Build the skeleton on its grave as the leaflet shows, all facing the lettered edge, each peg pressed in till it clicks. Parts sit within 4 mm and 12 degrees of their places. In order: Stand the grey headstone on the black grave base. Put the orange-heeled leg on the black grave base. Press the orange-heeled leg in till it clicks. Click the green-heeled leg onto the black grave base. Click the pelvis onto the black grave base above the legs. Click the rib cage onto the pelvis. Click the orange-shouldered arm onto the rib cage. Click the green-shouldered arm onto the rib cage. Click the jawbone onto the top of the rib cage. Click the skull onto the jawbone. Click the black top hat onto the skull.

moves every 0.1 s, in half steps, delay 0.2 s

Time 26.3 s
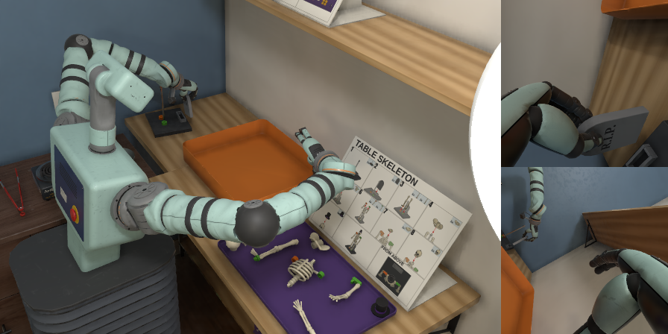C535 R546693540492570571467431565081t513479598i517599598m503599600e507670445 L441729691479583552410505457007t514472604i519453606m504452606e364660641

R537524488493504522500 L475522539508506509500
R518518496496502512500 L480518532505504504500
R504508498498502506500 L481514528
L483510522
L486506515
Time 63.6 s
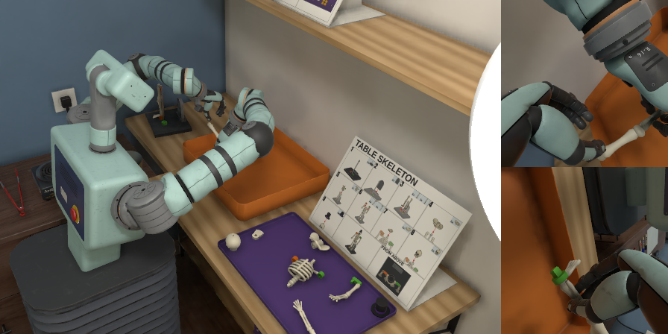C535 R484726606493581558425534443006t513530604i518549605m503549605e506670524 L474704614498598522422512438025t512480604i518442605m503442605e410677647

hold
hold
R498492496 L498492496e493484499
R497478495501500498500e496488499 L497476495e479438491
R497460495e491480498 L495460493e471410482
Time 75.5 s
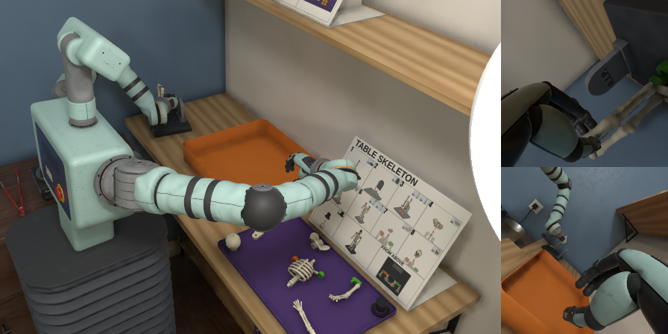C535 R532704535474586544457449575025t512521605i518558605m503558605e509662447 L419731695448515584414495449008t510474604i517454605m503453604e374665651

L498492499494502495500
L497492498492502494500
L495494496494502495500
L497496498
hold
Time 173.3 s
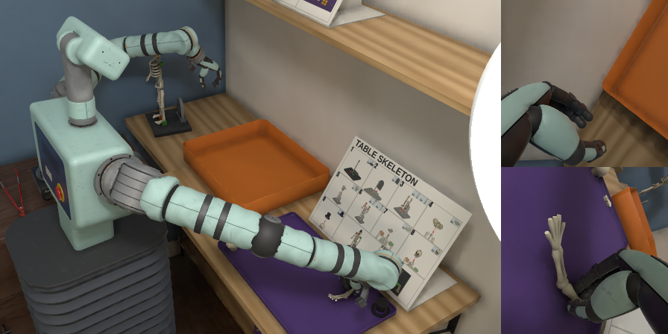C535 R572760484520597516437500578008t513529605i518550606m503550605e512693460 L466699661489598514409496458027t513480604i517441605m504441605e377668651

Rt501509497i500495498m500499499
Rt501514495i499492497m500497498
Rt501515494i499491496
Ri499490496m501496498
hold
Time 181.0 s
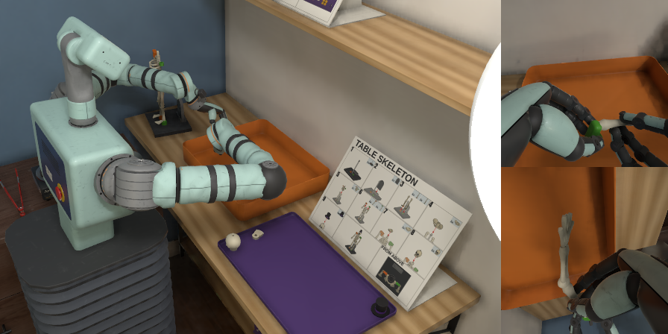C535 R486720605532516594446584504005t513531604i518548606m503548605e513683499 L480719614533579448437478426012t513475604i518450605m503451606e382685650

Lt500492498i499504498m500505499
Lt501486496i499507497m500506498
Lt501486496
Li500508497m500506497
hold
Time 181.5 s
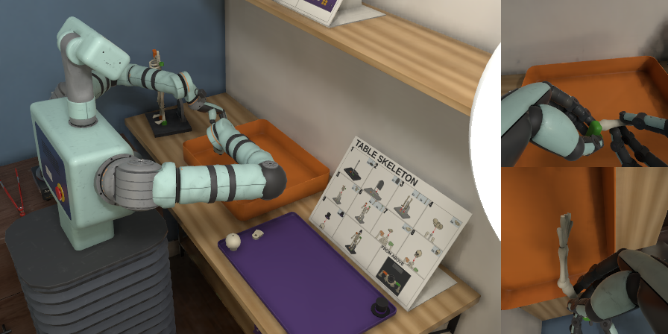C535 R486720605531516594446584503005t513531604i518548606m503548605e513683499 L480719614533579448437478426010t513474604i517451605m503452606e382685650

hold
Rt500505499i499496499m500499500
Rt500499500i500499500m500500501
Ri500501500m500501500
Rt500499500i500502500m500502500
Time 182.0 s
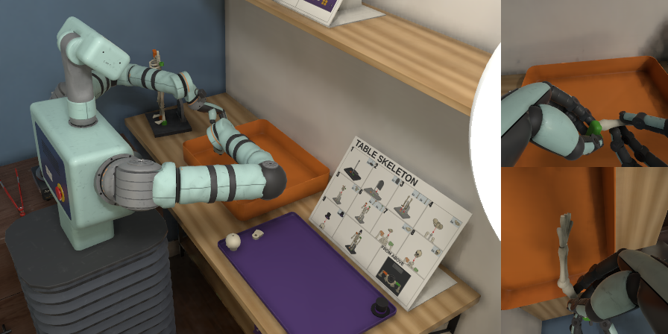C535 R486720605531516594446584503005t513530605i518549606m503548605e513683499 L480719614533579448437478426009t513474604i518452605m503452605e382685650

Rt500498500i500502500m500503500
Rt500497500i500503500m500504500
Rt500492500i500508500m500508500
Ri500507499
hold
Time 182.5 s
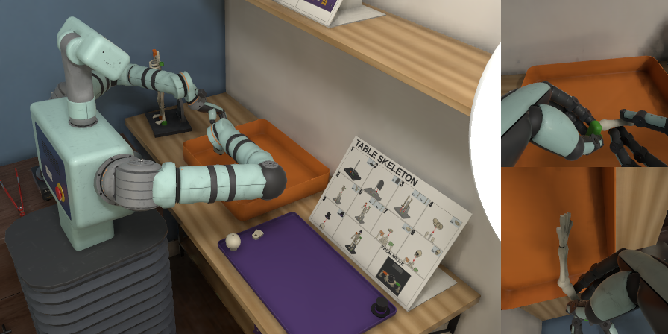C535 R486720605532516594446584504013t513527605i518552606m503552605e513683499 L480719614533579448437478426009t513474604i518452605m503452605e382685650

hold
Rm501501500
hold
R497498495
R496496489i499500500
R493492477
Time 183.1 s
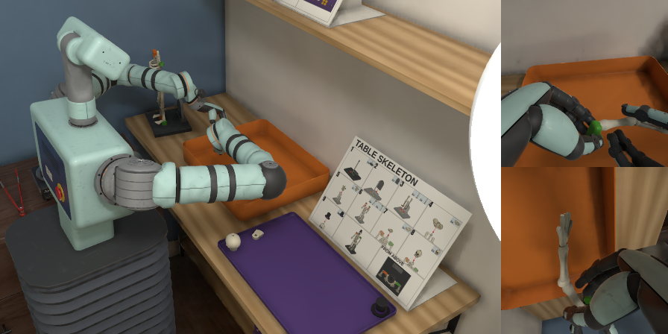C535 R486720605532516594446584504025t513521605i518558605m504558605e513683499 L480719614533579448437478426009t513474604i518452605m503452605e382685650

R488490460
R487486449499502504500e509488466 L496492499503502500500
R491482444496506512500 L492486504504502501500
R498478445493510522500 L482474514509504505500
R509476451491514531500 L472460526517510508500
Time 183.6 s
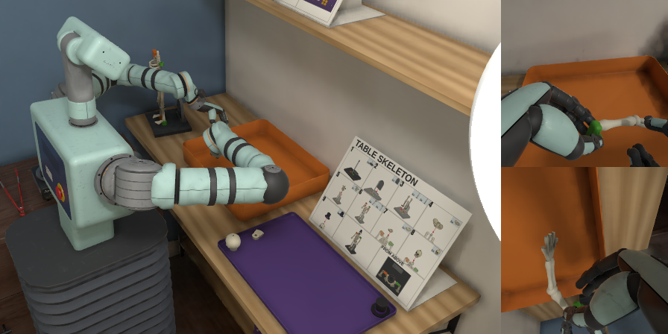C535 R484718597532517593445584504025t513521605i517558605m504558605e515682493 L480718614533579448436478426009t513474604i518452605m503452605e382684650

R522474453489518537500 L460448537524514511500
R536470455485520542500 L450440547527516514500
R546466452486522543500 L446440552529516515500
R555464449486522543500 L441440555529516515500
R564464448486520543500 L440442557527516514500
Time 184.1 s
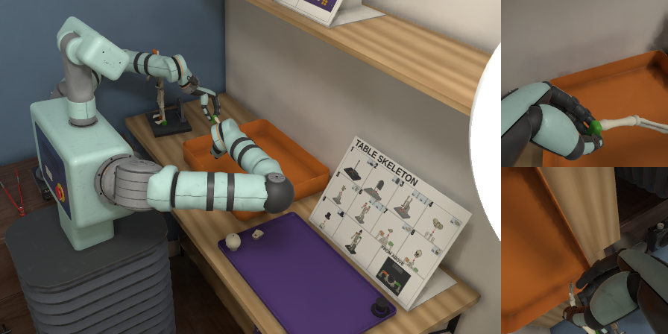C535 R488713583537536585423564506025t513521605i517558605m504558605e516678479 L471708623522589460430486430009t513474604i518452605m503452605e375673651

R571464446486522543500 L441446558523514513500
R573464446488522544500 L441450558523512513500
R575466447488520541500 L443452559523512513500
R581466447488520541500 L443456559521512512500
R583468446488522541500 L442458561521512512500
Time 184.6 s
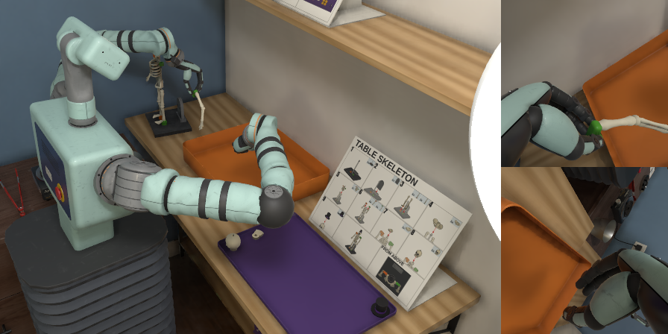C535 R506705568533561572406529519025t513521605i517558605m504558605e515674462 L454693641507598482422494437009t513474604i518452605m503452605e360660649

R584468449486522543500 L440460562524512511500
R583472451486522543500 L441464565524514511500
R581474452488522541500 L442470566524514514500
R579478455486522543500 L445476569527514514500
R572484460486522543500 L447484570527514514500
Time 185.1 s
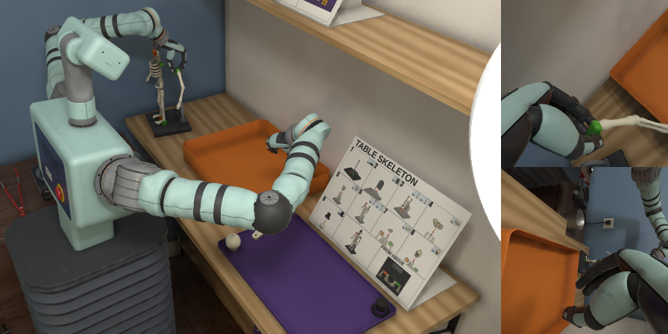C535 R530697551515581557408491538025t513521605i517558605m504558605e513672456 L437682661494600506415498448009t513474604i518452605m503452605e346653643

R565490463486522543500 L450494573529516515500
R558494469486522540500 L459506567530516514500
R550498476487522538500 L468516556524512511500t500487496
R541506481487520538500 L478520544518510509500
R530514488486520537500 L488522534512506504500
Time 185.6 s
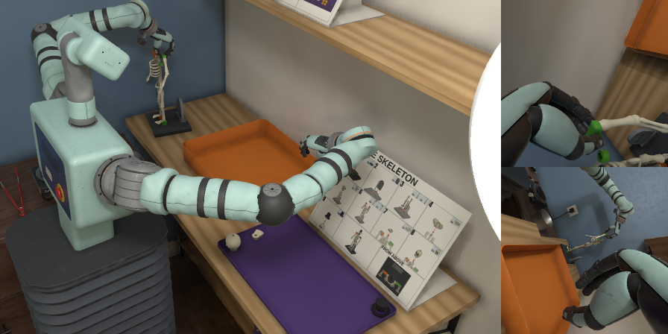C535 R547694541490588546428462558025t513521605i517558605m504558605e515671464 L424681682485593533408499461009t513474604i518452605m503452605e339651639

R519516492489516530500 L494518521506502502500
R511514496494510521500 L497512510
R504508498497506510500
L498498499
hold
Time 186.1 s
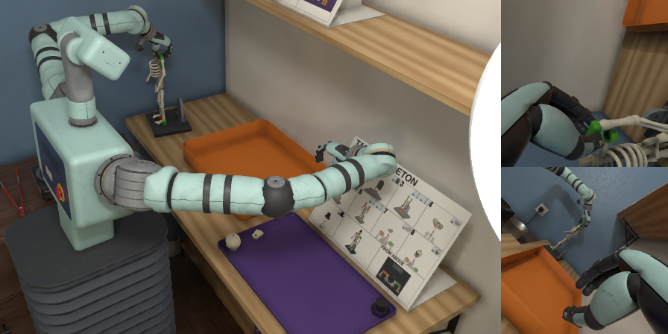C535 R553698538472587541449450570025t513521605i517558605m504558605e516674471 L422686690483590541407499464009t513474604i518452605m503452605e339651639

hold
hold
L498498499
R496496499
hold
hold
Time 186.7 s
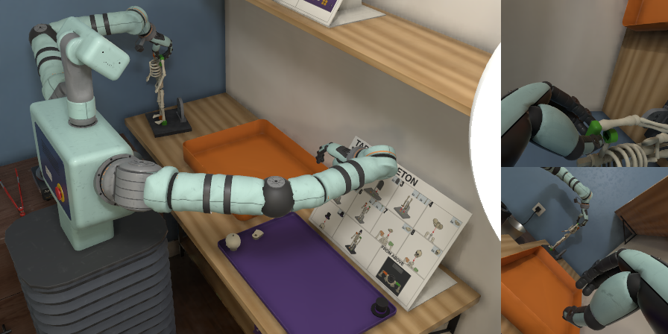C535 R553699538471587541450450571025t513521605i517558605m504558605e516674471 L422686690483590541407499464009t513474604i518452605m503452605e339651639

hold
L498500499
L498504499497500500500
L497506498496500502500
L497508498
L498508499
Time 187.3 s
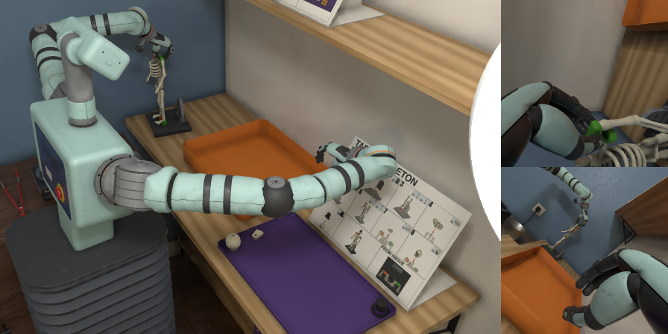C535 R553699538471587541450450571025t513521605i517558605m504558605e516674471 L422687690483590540407498464009t513474604i518452605m503452605e339652639

L498506499
L500506497
L498504496
L497502498
hold
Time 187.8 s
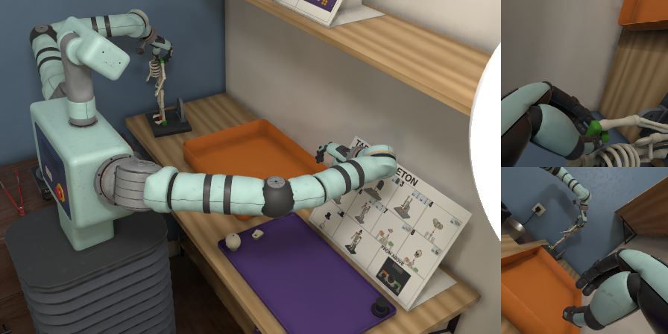C535 R553699538471587541450450571025t513521605i517558605m504558605e516674471 L422690690482590539407497464009t513474604i518452605m503452605e339652639

hold
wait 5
L496500499t501478491i499513495m501509496
L496504499t503467483i498520490m501513494
L497508500t504466482i498522489m501514493
L497512500
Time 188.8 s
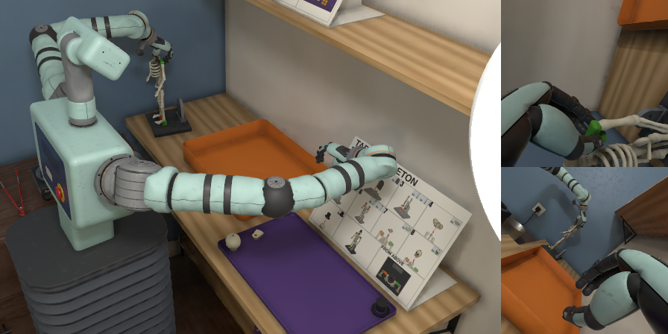C535 R553699538471587541450450571025t513521605i517558605m504558605e516674471 L422690690482590539407497464008t513473604i518452605m503452605e339652639

L496516502
L496520502
L496524505i499522488
L496526505
hold
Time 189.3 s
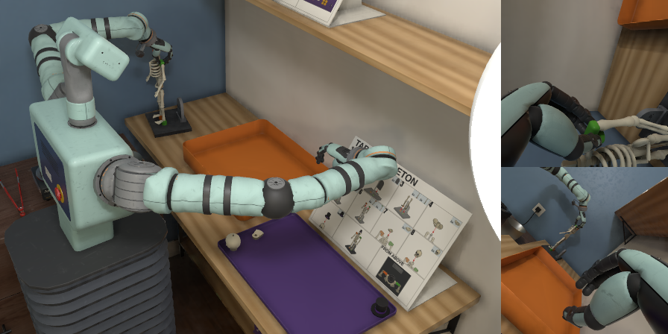C535 R553699537471587541450450571025t513521605i517558605m504558605e516674471 L422691690483590540407498464007t512472604i518452605m504452605e339652639

hold
L493518505
L495512503
L495506503
L496500502
L496496502
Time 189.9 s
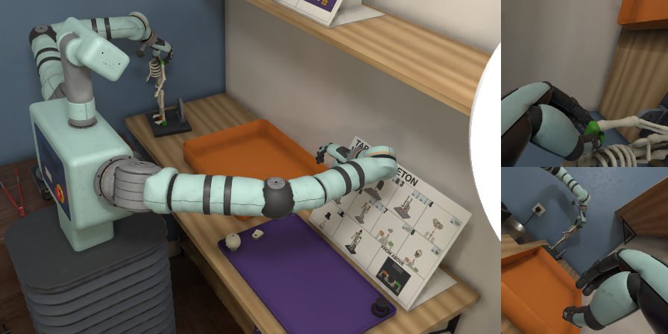C535 R553699538471587541450450571025t513521605i517558605m504558605e516674472 L422691690482590540407498464007t511473604i517453604m504453605e339652639

L496492499
hold
hold
hold
hold
L498492499
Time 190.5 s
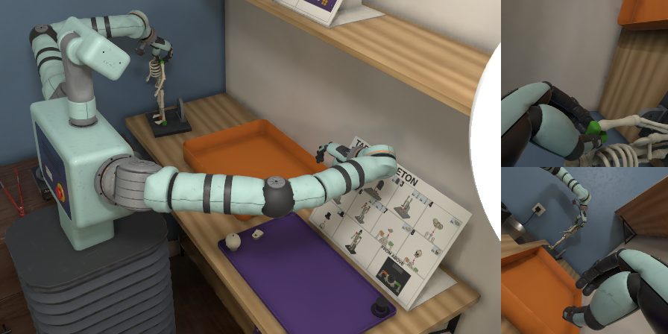C535 R553699538471587541450450571025t513521605i517558605m504558605e516674471 L422690690482590539407497464008t512473604i517453604m504452605e339652639

L498486499
L497484498
L497486498
hold
L500496497
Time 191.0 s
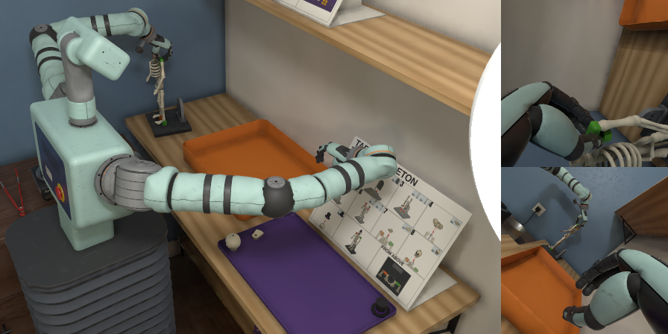C535 R553699538471587541450450571025t513521605i517558605m504558605e516674471 L421688690482590539407497464008t512473604i517453604m504452605e339652639

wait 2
L500498497
L500500497504498498500
L500502497
L500504497501498498500
L498506499
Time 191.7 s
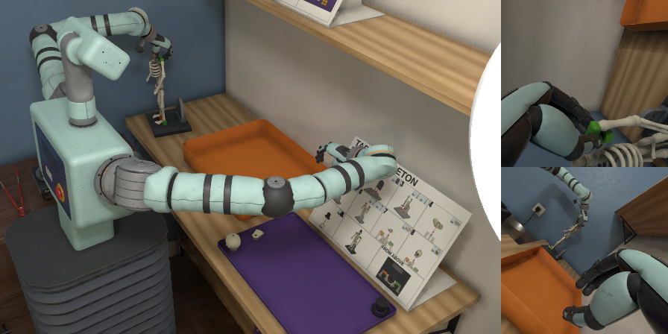C535 R553699538471587541450450571025t513521605i517558605m504558605e516674471 L422688690482590540407498463008t512473604i517453604m504452605e339652639

L498506499
L498506499
L498504499
hold
hold
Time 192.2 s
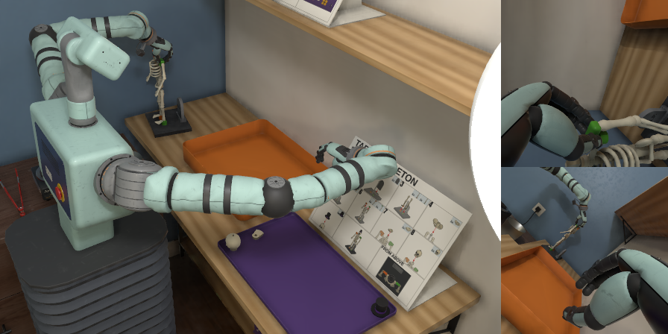C535 R553699538471587541450450571025t513521605i517558605m504558605e516674471 L422690690483590540407499463008t512473604i517453604m504452605e339652639

hold
L497502498
L497506498
L498510499
L497516500
L497520500
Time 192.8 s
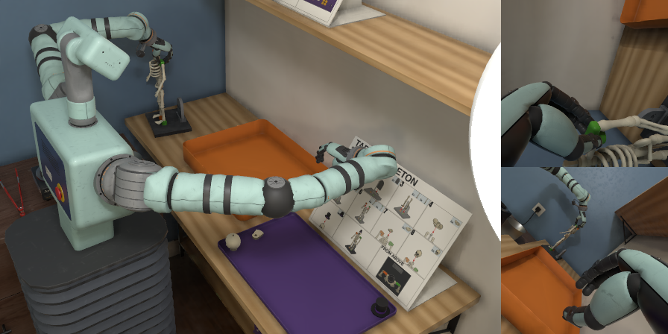C535 R553699538471587541450450571025t513521605i517558605m504558605e516674471 L422691690483590541407499463008t511473604i517453604m504452605e339652639

L498524503499500502500
L498526503
L496528505
L496528505
hold
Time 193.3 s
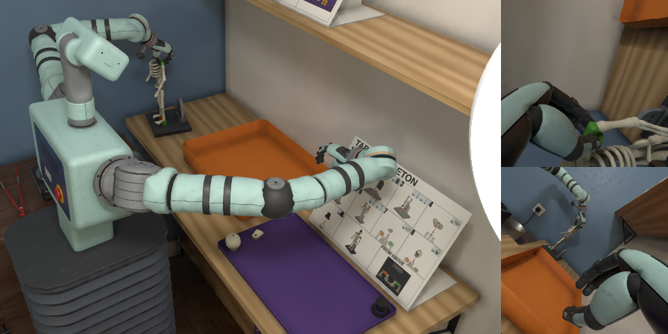C535 R553699537471586541450450571025t513521605i517558605m504558605e516674472 L422692689483589542407500462007t510473604i517453604m504453605e339652639

hold
L495522506
L496516505
L496508505
L496502502
R496496502 L497498500
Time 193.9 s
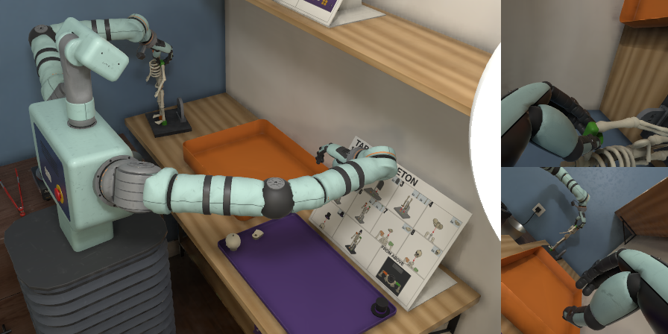C535 R553699538471587541450450571025t513521605i517558605m504558605e516674472 L422691689482589541407499462008t510473604i516453604m504453605e339652639

L497494500
L498494499
hold
hold
Lt502481493i500511495m500507497
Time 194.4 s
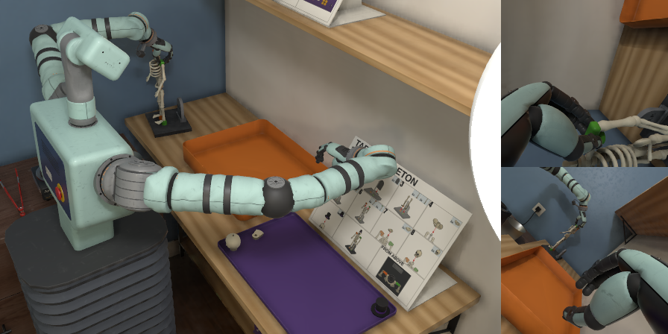C535 R553699538471587541450450571025t513521605i517558605m504558605e516674471 L422691690482590540407499462008t512473604i517453604m504453605e339652639

Lt500501500i500501500m500501500
Li500499500m500499500
Lt500501500i500499500m500498500
L497496498t500501499i500498499m500498499
Lt500502500i500498500m500497500
Lt501507500i500490501m500491500
Lt501505501m500491500
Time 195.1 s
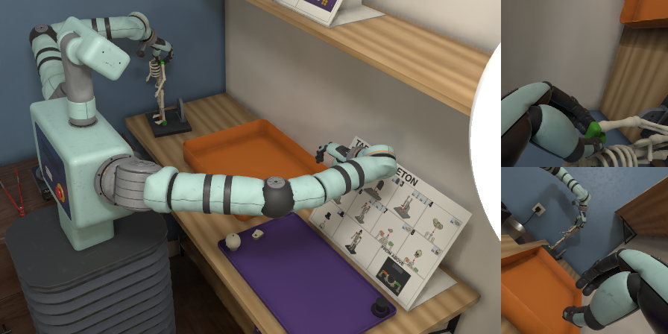C535 R553699538471587541450450571025t513521605i517558605m504558605e516674471 L422691690482590540407499463014t511476604i517450604m504450605e339652639

Lt501503500i500494500
Li501498500
Lt500499500
hold
L500494497
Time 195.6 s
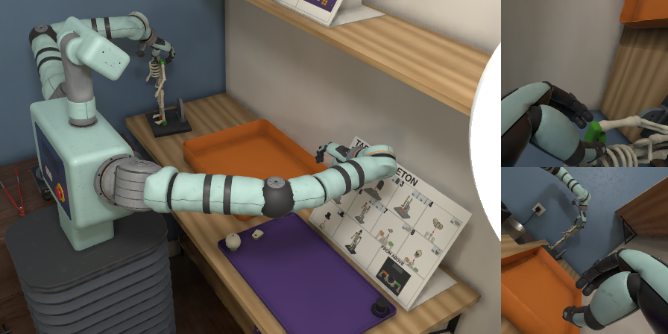C535 R553699538471587541450450571025t513521605i517558605m504558605e516674471 L422691690482590540407499463027t512481604i518441605m504441605e339652639

L501490496
L502478491t500506500i500494500m500495500
L505462484t500511500i500489500m500489500
L513452474499504502500
L526452464493510505500
L539464454491518508500
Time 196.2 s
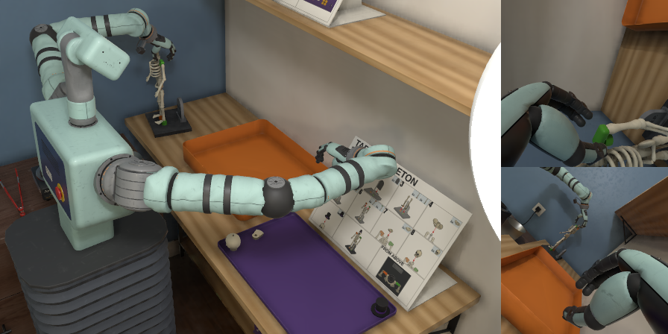C535 R553699538471587541450450571025t513521605i517558605m504558605e516674471 L423686688482590540407499463037t512485605i518436605m504436605e339652639

L549482444488524511500
L557498435484530513500
L558510426482536516500
L553516420483540515500
L547518418484540513500
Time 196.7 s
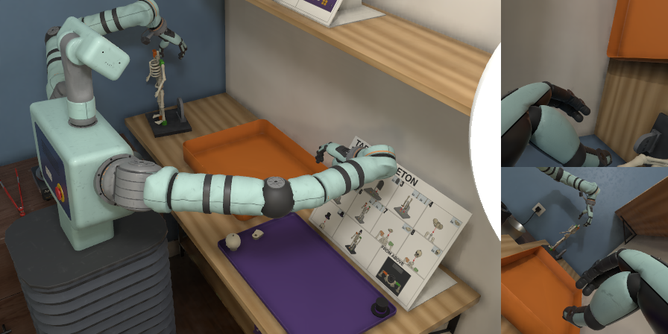C535 R553699538471587541450450571025t513521605i517558605m504558605e516674471 L436680672481592534402485486049t512491604i518430605m504430605e354657647

L542520418484540513500
L539524419486542512500
L537526417484542510500
L536528416484544510500
L536528419485546509500
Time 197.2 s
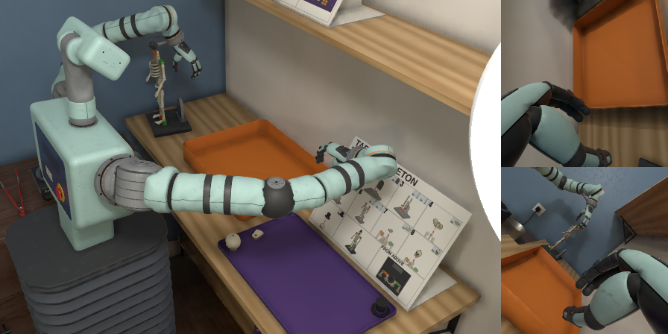C535 R553699538471587541450450571025t513521605i517558605m504558605e516674471 L449686649481594529408473527049t512491604i518430605m504430605e369661650

L535530423487546507500
L534530428486546504500
L537532430486546504500
L539534431486546504500
L538534436486546504500
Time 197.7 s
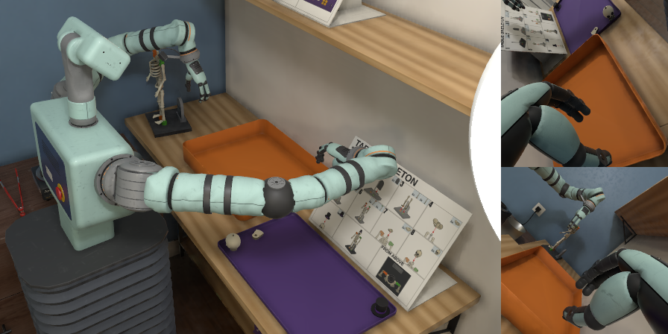C535 R553699538471587541450450571025t513521605i517558605m504558605e516674471 L459695627485596524432472568049t512491604i518430605m504430605e386669650

L538534439488544503500
L538534439487544500500
L537536437487546500500
L537540437488546498500
L535540436487546497500
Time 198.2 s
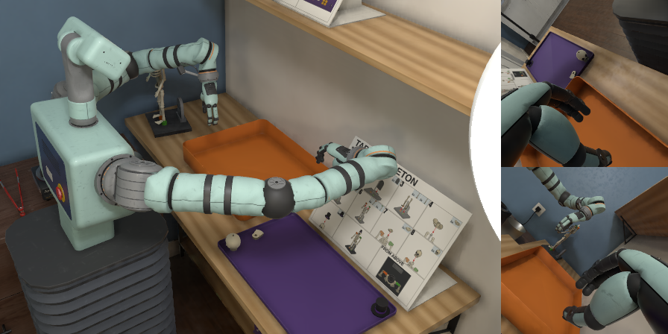C535 R553699538471587541450450571025t513521605i517558605m504558605e516674471 L471706609491598517470481593049t512491604i518430605m504430605e405679644

L531542438487544497500
L525546436487542497500
L520550437487542497500
L516554441487540497500
L508556448490534497500
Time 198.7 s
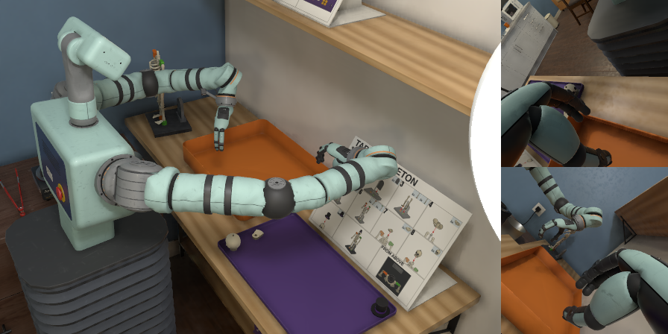C535 R554699538471587541450450571025t513521605i517558605m504558605e516674471 L480719590497600507513493599049t512491604i518430605m504430605e421690631

L503550461492524497500
L500536477494514498500
L497518490498506499500
L497504498
hold
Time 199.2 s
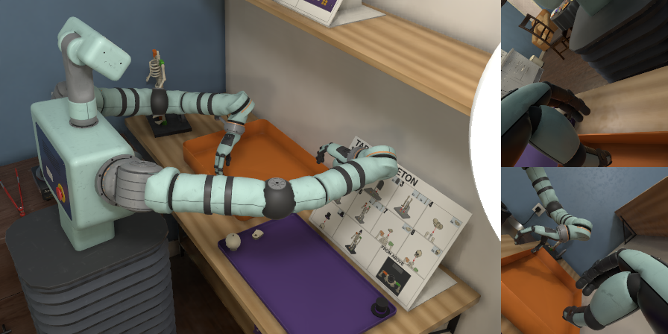C535 R554699538471587541450450571025t513521605i517558605m504558605e516674471 L483733579499600499536501593049t512491604i518430605m504430605e426698623

hold
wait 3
L498496503
hold
hold
hold
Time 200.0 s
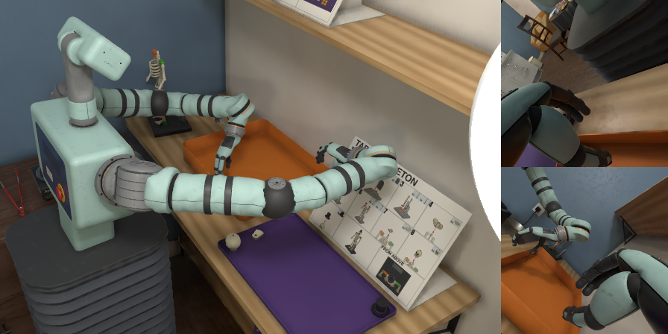C535 R553699538471587541450450571025t513521605i517558605m504558605e516674471 L483733579499600500536501593049t512491604i518430605m504430605e426698623

B501497495
B502488482
B503476465
B504467451
L506498485502502501500 B505463444
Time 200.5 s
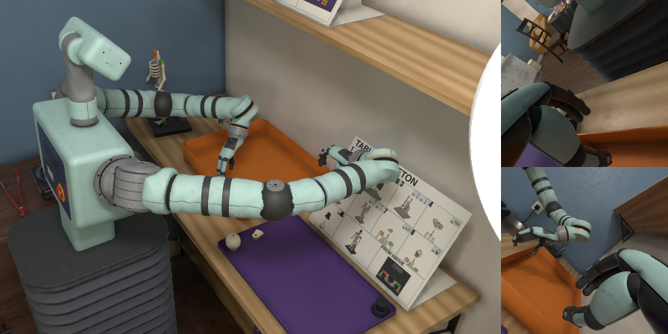C535 R555698531473587541453451573025t513521605i517558605m504558605e517674466 L487733575500600499540501592049t512491604i518430605m504430605e431698621

B505463445
B504469454
B502479469
R482488518498500499500 B501491486
hold
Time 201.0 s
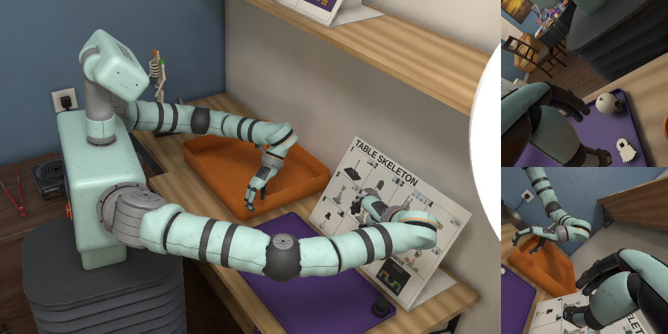C535 R569699480482586547468449580025t513521605i517558605m504558605e515674425 L509733537499600500558500581049t512491604i518430605m504430605e464698596

hold
hold
R502502490
hold
hold
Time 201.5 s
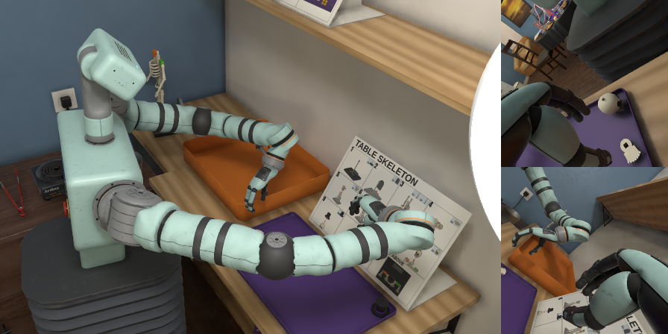C535 R568699482482587547469450581025t513521605i517558605m504558605e515674425 L509733539499600499558501581049t512491604i518430605m504430605e465698594

hold
hold
hold
E502500
E519495
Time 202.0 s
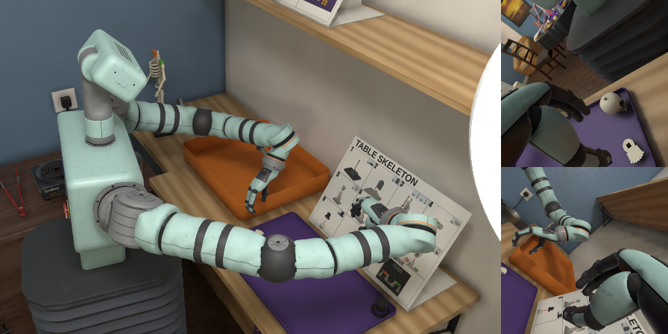C535 R568699481482587547469450581025t513521605i517558605m504558605e515674425 L509733538499600499558501581049t512491604i518430605m504430605e465698595

E547488
E573480
E583478
E570481
E543489
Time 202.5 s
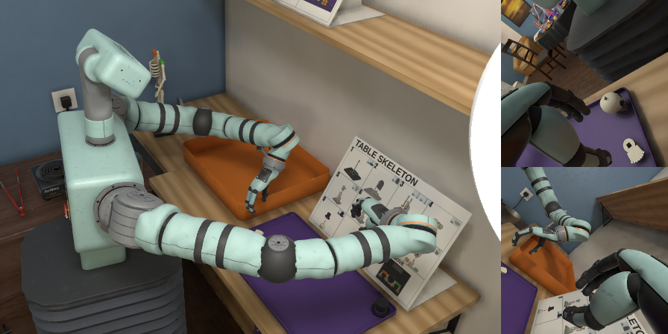C535 R568699481482587547469450581025t513521605i517558605m504558605e515674425 L509733538499600500558501581049t512491604i518430605m504430605e465698594

hold
hold
hold
hold
hold
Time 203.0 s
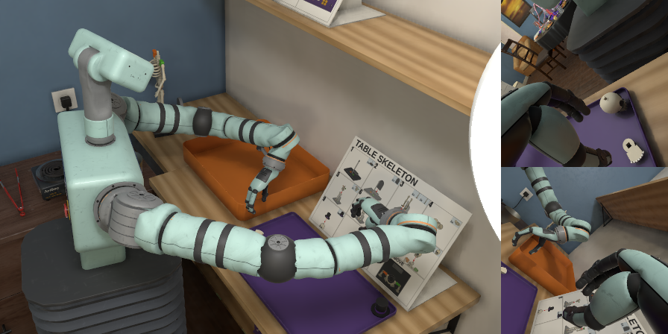C535 R568699481482587547469450581025t513521605i517558605m504558605e515674425 L509733538499600500558501581049t512491604i518430605m504430605e465698594

hold
L497510500
L497524500
L499538501
L499550501
L499558501
L499556501
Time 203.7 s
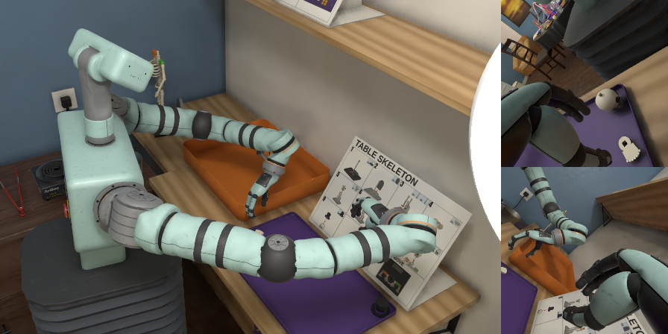C535 R568699481482587547469450581025t513521605i517558605m504558605e515674425 L509740538499600500558501581049t512491604i518430605m504430605e464703593

L496554501
L496552501500498497500
L499542501
L497532500
L497520500
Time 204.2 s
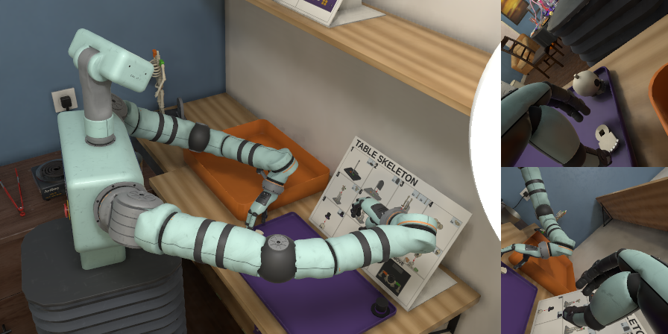C535 R568699481482587547469450581025t513521605i517558605m504558605e515674425 L509756538499600499558501582049t512491604i518430605m504430605e461711589

L496510501
hold
hold
hold
L499498501t501494500i500505500m500505500
